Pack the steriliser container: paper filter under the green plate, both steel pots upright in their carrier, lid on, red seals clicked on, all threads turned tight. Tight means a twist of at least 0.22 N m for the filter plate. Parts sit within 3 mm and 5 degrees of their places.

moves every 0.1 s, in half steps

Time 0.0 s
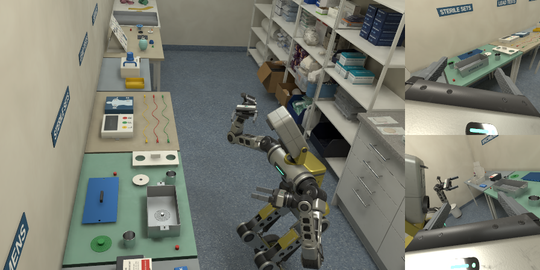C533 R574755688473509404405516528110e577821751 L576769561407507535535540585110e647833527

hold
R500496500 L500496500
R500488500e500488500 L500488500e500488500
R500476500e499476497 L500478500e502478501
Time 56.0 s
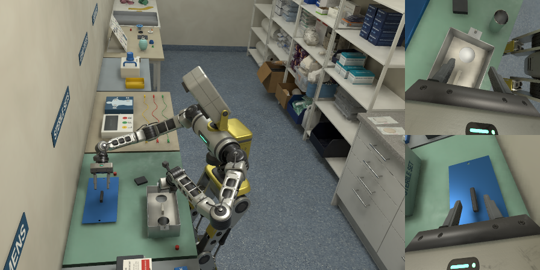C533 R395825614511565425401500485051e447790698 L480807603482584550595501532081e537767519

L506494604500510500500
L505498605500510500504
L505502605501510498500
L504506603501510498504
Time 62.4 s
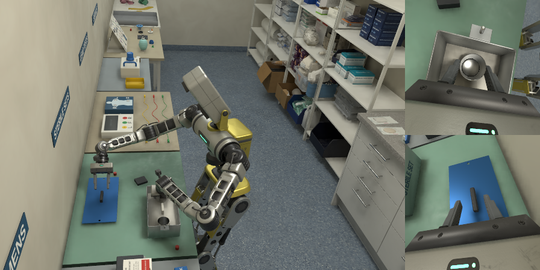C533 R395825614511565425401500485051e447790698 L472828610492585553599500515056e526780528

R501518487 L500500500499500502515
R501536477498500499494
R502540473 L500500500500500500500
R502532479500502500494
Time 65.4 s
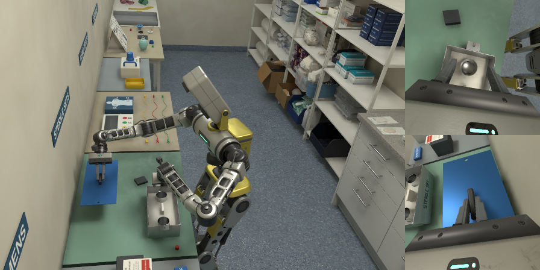C533 R397804607512564424401501485014e443782696 L473809610492585553599500515071e525772527

R504494500 L504500500500500500500 B460499532
L506498500e501494496 B451498540
B450498541
B458499534
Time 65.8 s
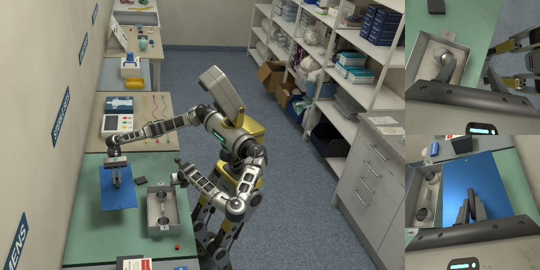C533 R421804600521564426404500473014e455782694 L496809612485585551596500527071e554771534

B473499522
hold
R495502502 L496502500
hold
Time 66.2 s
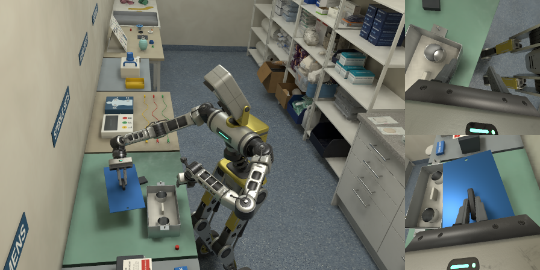C533 R426804599523564427404501471014e459782694 L501809613484585551595500530071e564771538

hold
hold
hold
R519488497500502500500 L509486484504490501500
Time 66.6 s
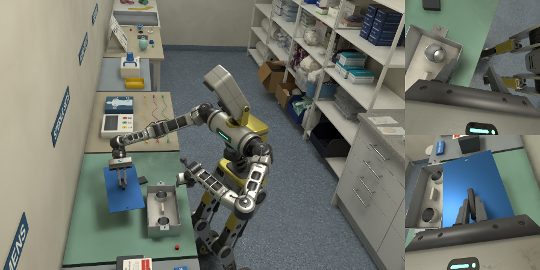C533 R426804599523564427404500471014e459782694 L501809613484585551596500530071e563771538

R540476490500504500500 L519474462506478502500
R566472481500506500500 L532468437509466504500
R582478477498506499500 L538468420513458505500
R592486474498506499500 L542474411512454507500
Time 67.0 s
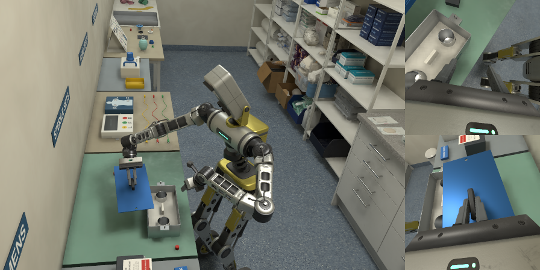C533 R441800595519564426403500476014e460784698 L507802598467580551584500554071e582768532

R594490475498506499500 L543480409512454509500
R595494473500506500500 L542488407512454509500
R595500473500506500500 L543494403511454511500
R595506473498506499500 L545502404509454510500
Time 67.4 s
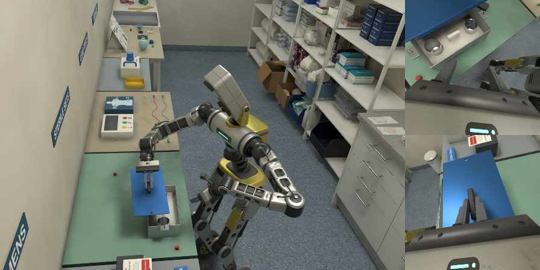C533 R460799590514565425402500481014e462787699 L517800578446573542561500579071e612760534

R589514475498506499500 L544512406506454511500
R575532480498506499500 L541530409506454511500
R555546485 L538542416506456513500
R532546491501502498500 L526540439504466510500
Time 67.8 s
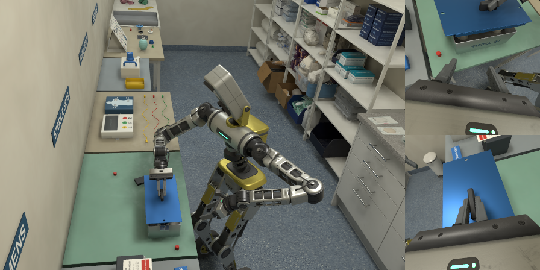C533 R474806586512564424401500485014e466793696 L524805562430567527536500593071e632748543

R512532498 L514532465502480505500
R502516501500500500500 L505518487501490503500
L501506496
hold
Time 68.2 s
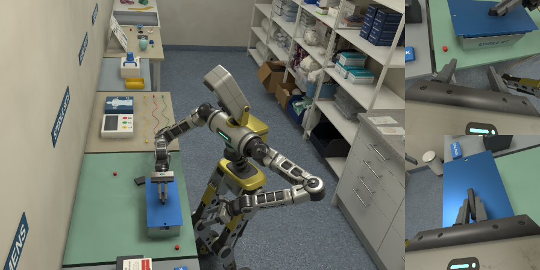C533 R475811585511564424401500485014e467795696 L526810557426564520526500597071e633746544

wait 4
R498496499
hold
hold
hold
